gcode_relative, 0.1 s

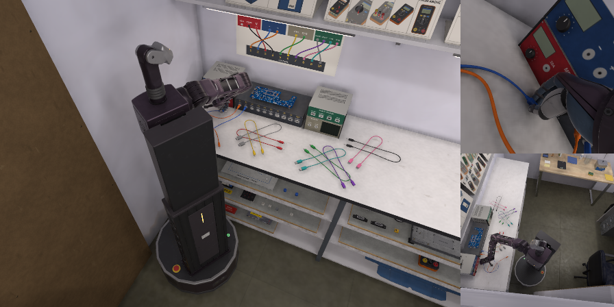R 386 -476 814, -2 -15 -99, 82 -57 7, 6, tips 12 31 104, 17 50 105, 3 49 105, -10 44 102, -23 46 92. Base. Camera -887 283 2125, 55 -35 -76, -56 -82 -3

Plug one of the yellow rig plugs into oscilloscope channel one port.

G91 G1 X-1.0 Y7.3 Z10.8 A0.8 B0.0 C3.2 S0.0
